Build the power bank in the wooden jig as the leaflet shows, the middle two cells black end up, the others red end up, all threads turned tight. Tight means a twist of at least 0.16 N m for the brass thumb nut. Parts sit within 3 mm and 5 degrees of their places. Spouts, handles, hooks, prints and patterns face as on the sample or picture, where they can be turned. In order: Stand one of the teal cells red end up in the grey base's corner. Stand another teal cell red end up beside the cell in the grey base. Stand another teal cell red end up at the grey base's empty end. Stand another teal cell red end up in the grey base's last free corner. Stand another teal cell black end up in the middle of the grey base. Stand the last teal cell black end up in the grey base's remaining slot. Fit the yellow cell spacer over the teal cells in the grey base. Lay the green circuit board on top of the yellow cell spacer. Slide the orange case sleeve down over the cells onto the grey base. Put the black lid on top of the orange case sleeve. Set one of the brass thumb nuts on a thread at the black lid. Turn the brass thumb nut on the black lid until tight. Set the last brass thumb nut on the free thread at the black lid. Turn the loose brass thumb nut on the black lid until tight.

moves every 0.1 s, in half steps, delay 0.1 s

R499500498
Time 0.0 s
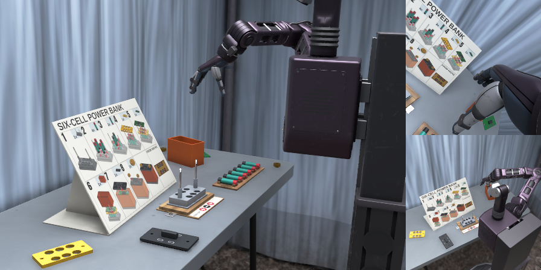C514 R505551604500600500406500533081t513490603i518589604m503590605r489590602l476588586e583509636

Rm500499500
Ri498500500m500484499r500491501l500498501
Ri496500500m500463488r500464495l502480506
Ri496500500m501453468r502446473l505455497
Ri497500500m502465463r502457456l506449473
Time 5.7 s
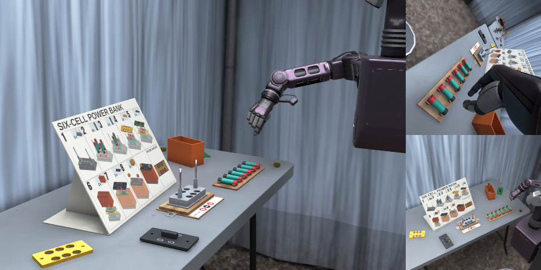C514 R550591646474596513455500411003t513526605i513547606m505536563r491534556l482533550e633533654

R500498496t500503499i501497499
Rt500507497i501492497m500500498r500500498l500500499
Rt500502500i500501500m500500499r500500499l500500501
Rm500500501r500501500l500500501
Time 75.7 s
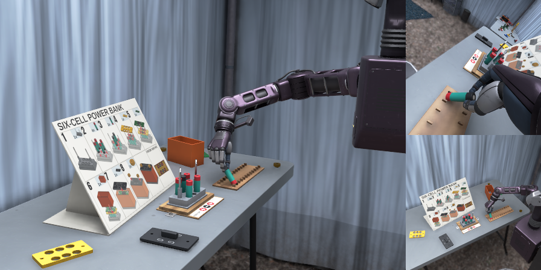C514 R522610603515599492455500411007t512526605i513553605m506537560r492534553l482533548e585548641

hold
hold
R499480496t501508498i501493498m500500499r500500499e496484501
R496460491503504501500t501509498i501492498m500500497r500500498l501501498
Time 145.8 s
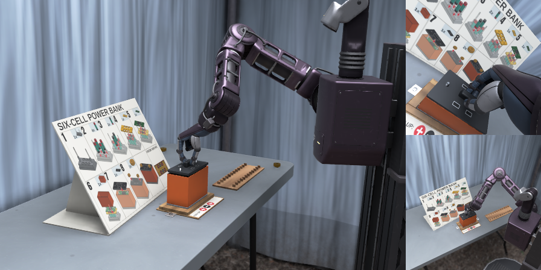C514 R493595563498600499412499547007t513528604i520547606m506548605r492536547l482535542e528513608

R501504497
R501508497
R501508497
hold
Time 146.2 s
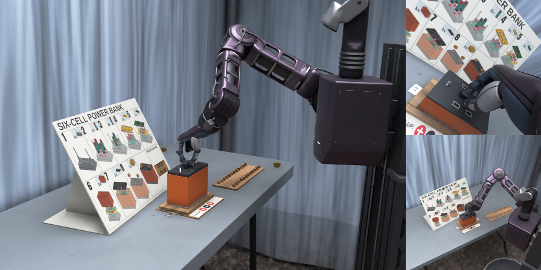C514 R493596563498600499412499547007t513528604i520547606m506548605r492536547l482535542e528514607

hold
Rt502514496i498492497m499495498
R502498499t501505499i499497499m500498499
Rt500499500i500501500m500501500
Rt500497500i500503500m500503500
Rt500495500i500505500m500505500
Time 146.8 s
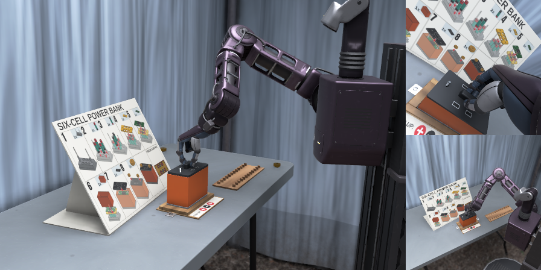C514 R493596563498600499412499547010t513526605i520549606m506549605r492536547l482535542e528514607

Rt500492499i500510499m500508500r500500501l500499503
Rt500496500i500508500r500498505l500499502
Ri500505500r500499504l501498505
Ri500501500l500499502
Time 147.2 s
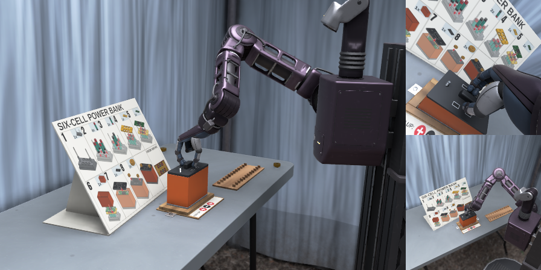C514 R493596563498600499412499547024t513520604i520557605m506556605r492535549l482534544e528514607

R501492497r500498503l501498503
R501480497r500498503l500499502
R501464497e515474501
R501448497l500500501
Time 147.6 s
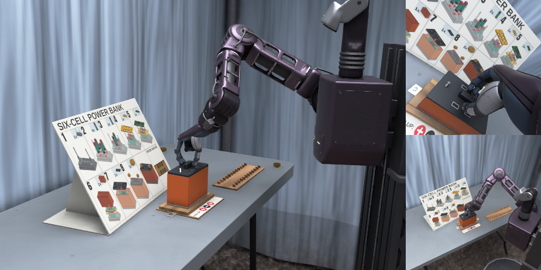C514 R493594563498600499412499547024t513521605i520558605m506558605r492533554l482532548e529512608

R501444497r500501501l500500501
R502452499
R502470499r500501501
Rl500501501
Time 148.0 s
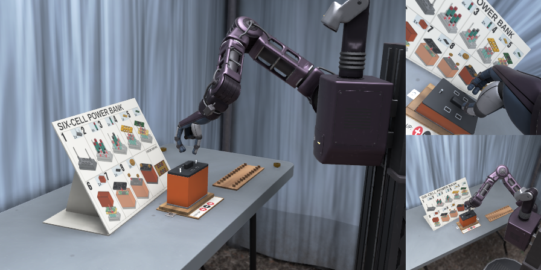C514 R493584563498600499412499547024t513521605i520558605m506558605r492534555l482532549e532507609

R501496497
hold
hold
B500496504
B500484514
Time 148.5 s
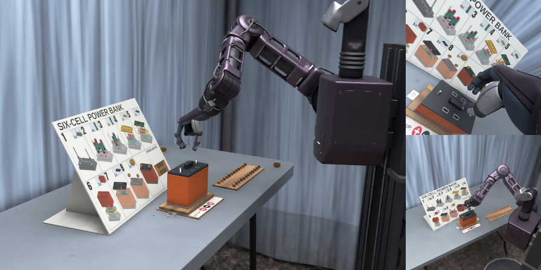C514 R493583563498600499412499547024t513521605i520558605m506558605r492534555l482533550e532507610

B500469527
B500457537
R502500510500502500500 B501453540
B501459534
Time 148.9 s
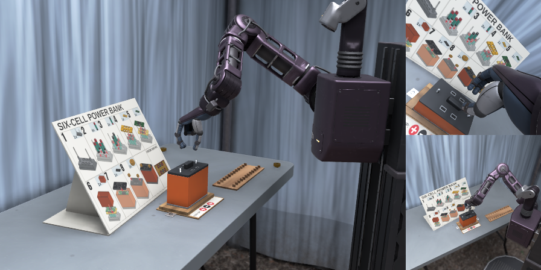C514 R493583565498600499409498541024t513521605i520558605m506558605r492534555l482533550e529507615

B500473523
hold
hold
R503498490
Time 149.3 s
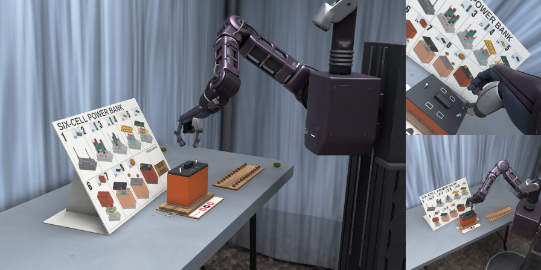C514 R493584571498600499406499535024t513521605i520558605m506558605r492534555l482533550e526507620

hold
hold
hold
hold
